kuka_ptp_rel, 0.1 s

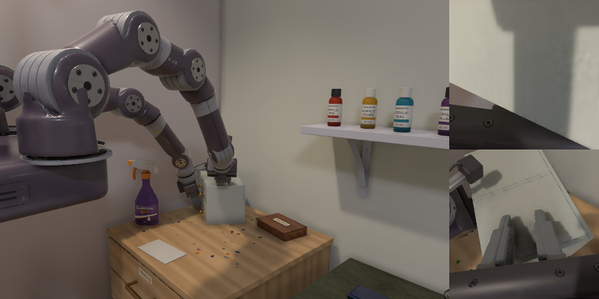R joints -11 57 35 55 -52 -29 -149, 658 14 156, 63 51 -58, 63 -78 0, 28. L joints -5 94 -9 56 139 -15 7, 678 170 30, 46 13 -88, -49 -79 -38, 15. Torso joints 828. Camera -141 -693 436, 74 65 -16, 66 -75 1

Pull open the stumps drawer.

L: PTP_REL {A1 0.05, A2 -0.25, A3 0.18, A4 0.35, A5 -0.61, A6 0.23, A7 0.59}
L: GRIP(10.0)
